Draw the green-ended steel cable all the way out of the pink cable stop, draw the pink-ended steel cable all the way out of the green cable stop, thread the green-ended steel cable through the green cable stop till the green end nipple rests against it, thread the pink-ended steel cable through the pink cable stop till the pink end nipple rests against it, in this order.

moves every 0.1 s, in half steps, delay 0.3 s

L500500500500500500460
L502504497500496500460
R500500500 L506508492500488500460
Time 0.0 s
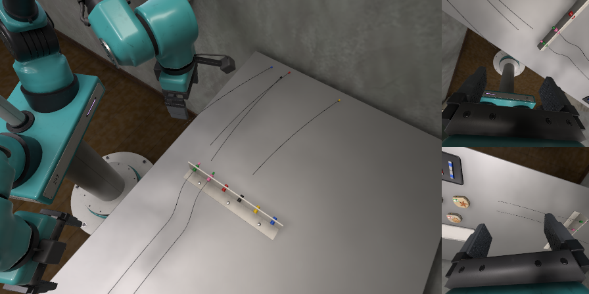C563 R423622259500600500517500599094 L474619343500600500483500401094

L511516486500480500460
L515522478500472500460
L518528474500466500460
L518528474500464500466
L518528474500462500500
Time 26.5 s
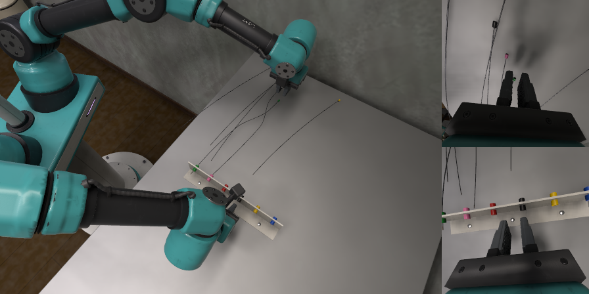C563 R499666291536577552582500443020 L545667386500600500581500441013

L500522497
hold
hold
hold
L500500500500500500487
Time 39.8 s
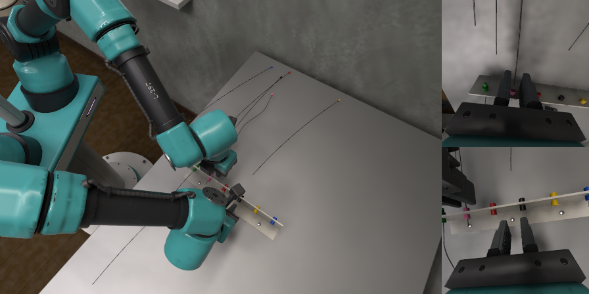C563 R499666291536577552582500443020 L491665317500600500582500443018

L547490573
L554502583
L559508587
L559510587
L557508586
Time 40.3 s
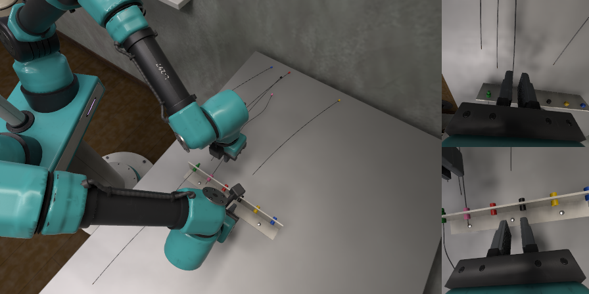C563 R499666291536577552582500443020 L499660328500600500582499443013

L557508586
L557508586
L557510589
L556510587
L556510587
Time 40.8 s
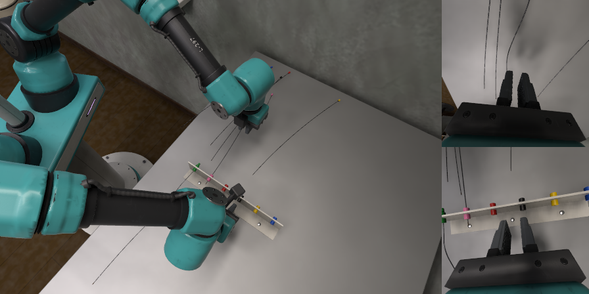C563 R499666291536577552582500443020 L514662351500600499582499443013

L557508586
L557508583
L550508578
L544506570
L533506549
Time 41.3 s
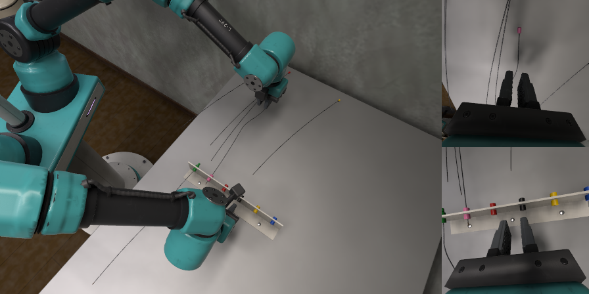C563 R499666291536577552582500443020 L530664375500600499582499443013

L520504529
L510500513
hold
hold
L499510502
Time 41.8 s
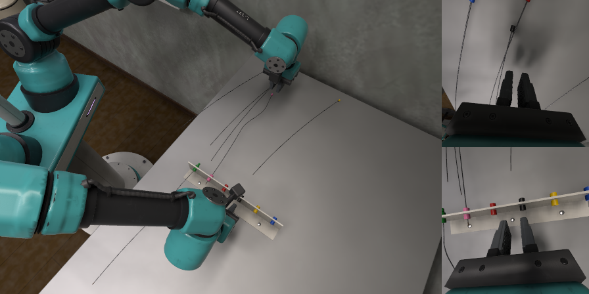C563 R499666291536577552582500443020 L541666390500600499582499443013

L496518502502500501500
L494528501
L494530501
L499528502
L500518500
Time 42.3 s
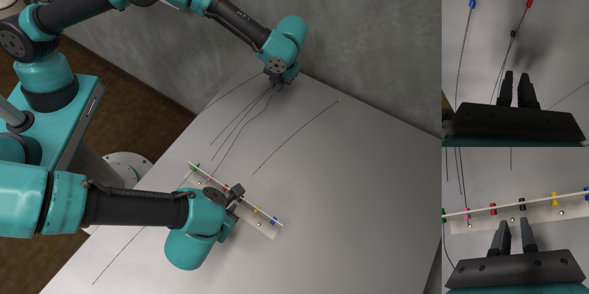C563 R499666291536577552582500443020 L541668391500600500582500443013

L500510500
hold
hold
L500500500500500500487
hold
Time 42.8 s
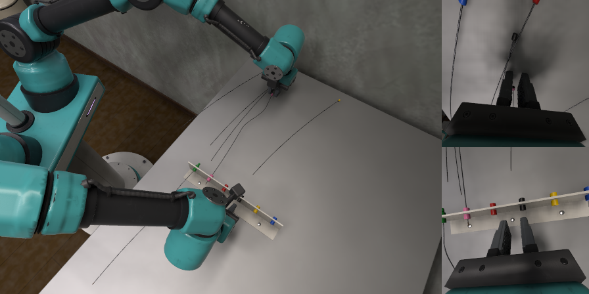C563 R499666291536577552582500443020 L540674391500600500582500443013

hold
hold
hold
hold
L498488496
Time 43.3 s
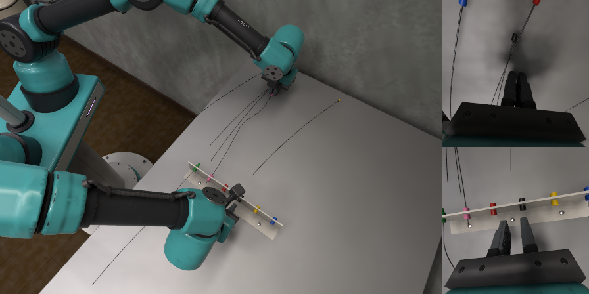C563 R499666291536577552582500443020 L540674391500600500582500443004

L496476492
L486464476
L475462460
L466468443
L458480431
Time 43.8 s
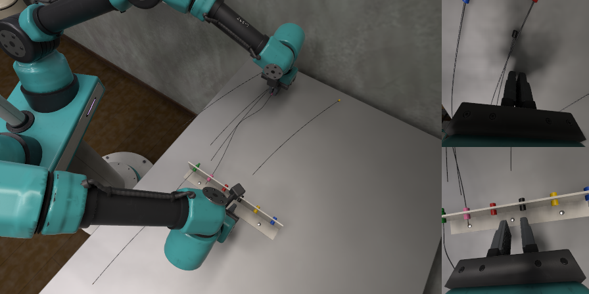C563 R499666291536577552582500443020 L540671390500600500582500443005

L454490426
L454494426
L454498426
L454500426
L455502428
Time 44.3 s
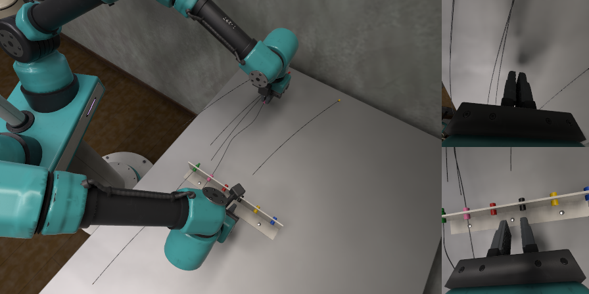C563 R499666291536577552582500443020 L530665375500600500582500443004

L453502427
L453502427
L455500428
L455500431
L455500434
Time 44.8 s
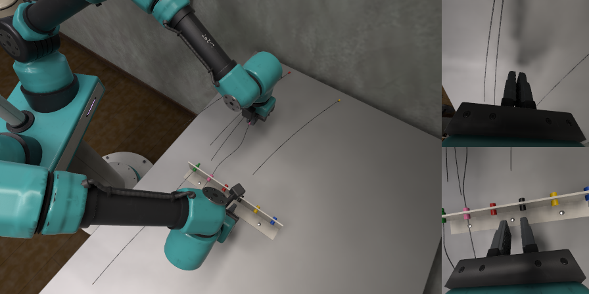C563 R499666291536577552582500443020 L517665355500600500582500443004

L456500437
L456500437
L456500437
L457500438
L464502449
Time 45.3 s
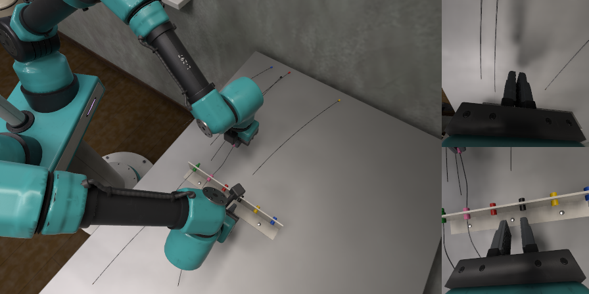C563 R499666291536577552582500443020 L505665337500600500582500443004

L472502458
L476500466
L479498468498502499500
L486500479
L491500488500500500500
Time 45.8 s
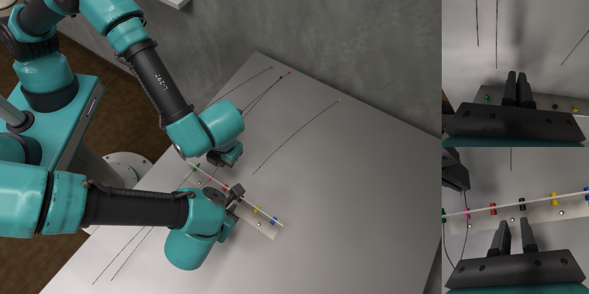C563 R499666291536577552582500443020 L495665322500600500582500443004

L493500492
L495500493
hold
L497502498
hold
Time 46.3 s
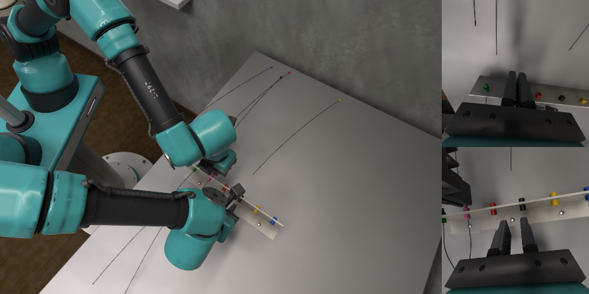C563 R499666291536577552582500443020 L491665317500600500582500442004

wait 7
L500500500500500500500
hold
hold
hold
L500500500
hold
hold
hold
L500500500500500500514
hold
hold
hold
hold
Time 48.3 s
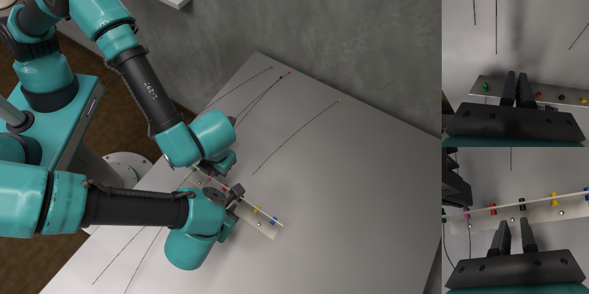C563 R499666291536577552582500443020 L491665317501600500582499443011

R498494499 L502498504
R497482495 L505494509
R493458489 L510480516
R488432483 L515462522
R485416480 L517440526
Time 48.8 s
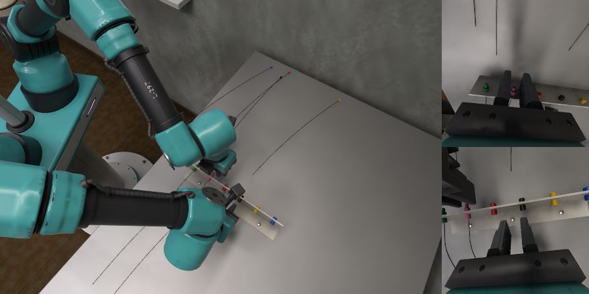C563 R499665290536577552582500443020 L491664317501600500582499443018

R485414480 L517426526
R488430483 L517424524
R494452488 L517432521
R497476495 L512450517
R498492499 L507466511
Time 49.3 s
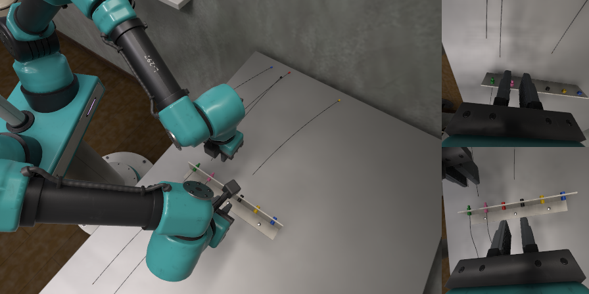C563 R496646286536577552582500442020 L495650323501600500582499443018

L503482505
hold
hold
hold
hold
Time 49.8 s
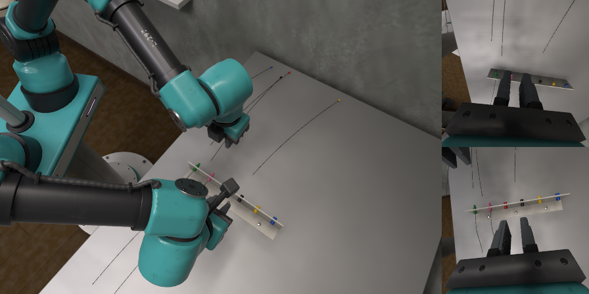C563 R495641285536577552582500443020 L498640327501600500582499443018

hold
hold
hold
hold
hold
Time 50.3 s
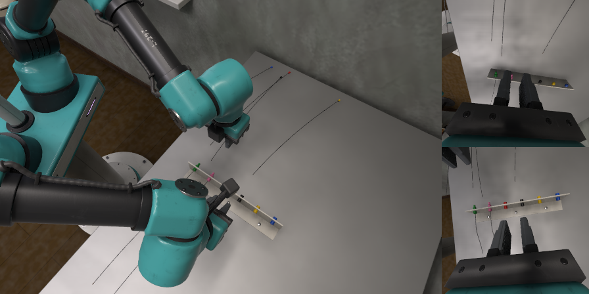C563 R495641285536577552582500443020 L498640327501600500582499443018

hold
hold
hold
hold
hold
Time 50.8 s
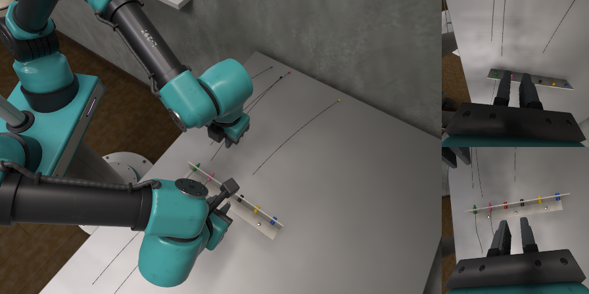C563 R495641285536577552582500443020 L498640327501600500582499443018

done
